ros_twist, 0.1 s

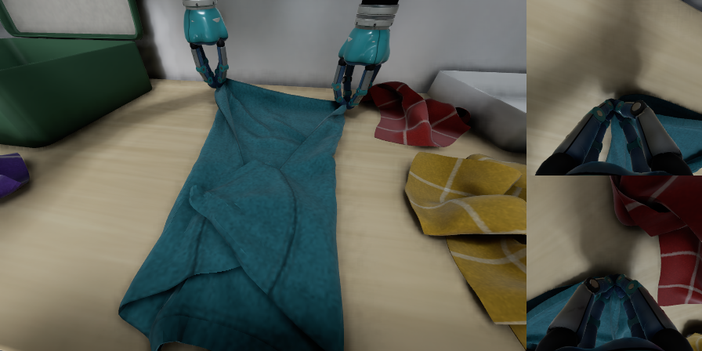R 586 -140 829, 4 0 -100, -98 -18 -4, 1, tips 0 -5 124, 5 0 125, 0 9 124, -10 0 124. L 620 160 855, 11 -1 -99, 87 -49 10, 0, tips 0 5 122, 4 0 126, 0 -8 125, -9 0 125. Base. Head 5 42. Camera 161 8 981, 74 7 -67, 9 -100 0

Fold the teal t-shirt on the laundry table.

right_twist: {linear: {x: 0.000, y: 0.000, z: 0.000}, angular: {x: 0.00, y: 0.00, z: 0.00}}
right_gripper: {position: 0.000}
right_thumb: {thumb_x: 0.000, thumb_y: 0.000, thumb_z: 0.000}
right_index: {index_x: 0.000, index_y: 0.000, index_z: 0.000}
right_middle: {middle_x: 0.000, middle_y: 0.000, middle_z: 0.000}
right_ring: {ring_x: 0.000, ring_y: 0.000, ring_z: 0.000}
left_twist: {linear: {x: 0.008, y: -0.075, z: 0.034}, angular: {x: 0.01, y: -0.19, z: -0.19}}
left_gripper: {position: 0.000}
left_thumb: {thumb_x: 0.000, thumb_y: 0.000, thumb_z: 0.000}
left_index: {index_x: 0.000, index_y: 0.000, index_z: 0.000}
left_middle: {middle_x: 0.000, middle_y: 0.000, middle_z: 0.000}
left_ring: {ring_x: 0.000, ring_y: 0.000, ring_z: 0.000}
cmd_vel: {linear: {x: 0.000, y: 0.000}, angular: {z: 0.00}}
head: {pan: 0.00, tilt: 0.00}
